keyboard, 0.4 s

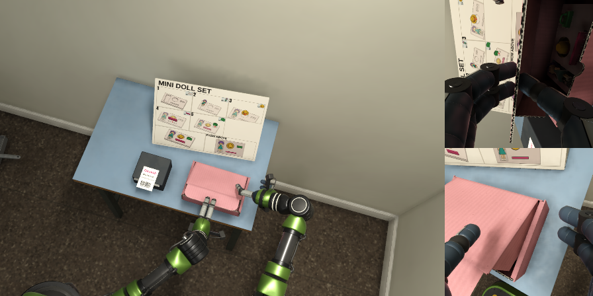R 202 1524 485, -33 75 58, 94 28 17, 80, tips 0 -49 145, 12 48 146, -12 48 147. L 54 1522 420, 27 30 91, -9 95 -29, 0, tips 0 5 144, 12 -9 146, -12 -9 147. Base. Camera 2477, 6 92 38, 100 -6 0

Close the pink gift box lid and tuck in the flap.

R> a58 f7 w46 k2 q3 j1
